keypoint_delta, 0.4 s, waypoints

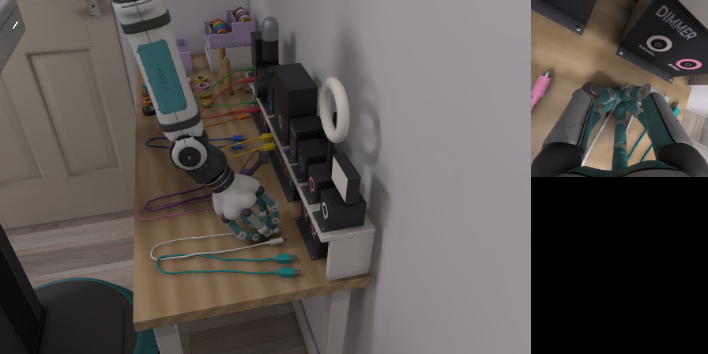R -15 665 710, 54 84 3, -21 17 -96, 10, tips 0 -13 144, 12 -4 144, 8 10 143, -6 12 144, -12 -6 144. Base. Camera 682, -1 60 80, 100 2 0

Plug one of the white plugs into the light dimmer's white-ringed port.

R492500500511493491515490510t500501500i498501499m499499499r501496499l502503499 B500500500
